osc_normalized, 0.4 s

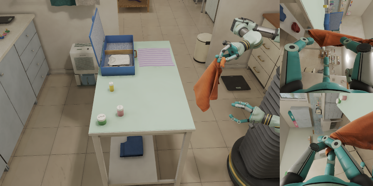R 605 -40 1202, 89 38 -26, -40 37 -84, 21, tips 0 11 140, 1 -19 141, 25 7 133. L 500 92 964, 78 -62 -10, 38 34 86, 78, tips 0 49 147, 40 -23 147, -40 -23 147. Base. Camera 1054 952 1855, -2 -75 -66, -100 4 -1

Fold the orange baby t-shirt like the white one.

[0.076, -0.001, 0.244, 0.008, -0.010, -0.115, 0.69, 0.000, 0.000, 0.000, 0.000, 0.000, 0.000, 0.000, 0.000, 0.000, 0.059, -0.093, 0.111, 0.003, -0.008, 0.122, 0.11, 0.000, -0.039, -0.006, -0.056, 0.032, -0.006, 0.057, 0.032, -0.012, 0.000, 0.000, 0.000]
